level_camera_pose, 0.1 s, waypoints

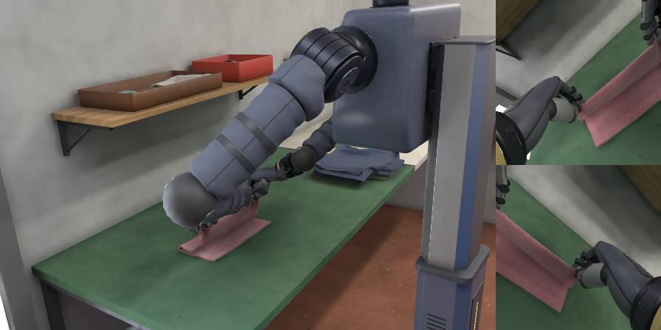R -16 567 1339, -31 94 17, -82 -35 44, 0, tips 16 47 121, 22 60 127, 2 55 126, -13 48 122, -28 50 109. L -148 566 1161, -23 94 26, 62 35 -70, 0, tips 13 -49 120, 23 -56 125, 4 -58 126, -12 -50 122, -27 -52 110. Base. Camera 647, -2 32 95, 100 5 0
R496642585469594517418465544000t500500500i500500500m500500500r500500500l500500500 L463642540477594526562535430000t500500500i500500500m500500500r500500500l500500500 B500500500

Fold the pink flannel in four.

R501650581464591520420459543000t505533478i497469485m503487493l500501500 L468650537476593527562536430000t508470480i497524488m501515493r500499500l500499500
